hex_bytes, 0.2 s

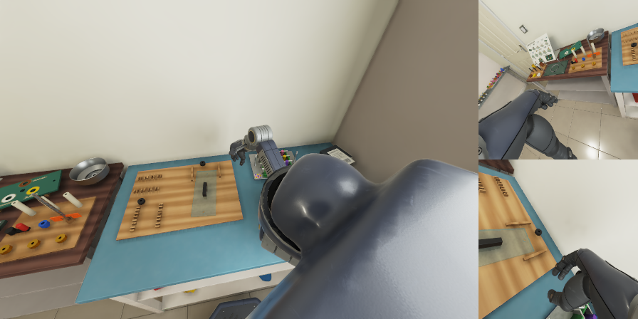R -3 565 575, 3 100 2, -62 0 79, 26, tips 15 27 125, 24 67 126, 6 67 125, -10 41 65, -21 39 59. L -497 318 -193, 0 100 0, 79 0 -62, 96, tips 15 12 123, 21 -106 124, 4 -106 125, -13 -107 122, -28 -104 102. Base. Head -52 44. Camera 692, 0 70 72, 100 0 0

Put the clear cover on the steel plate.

95C83A7F27F5816634BBD800800800800800800800800800800800800800800800800800800800800800000800800800800800800800800800800800800800800800800800800800800
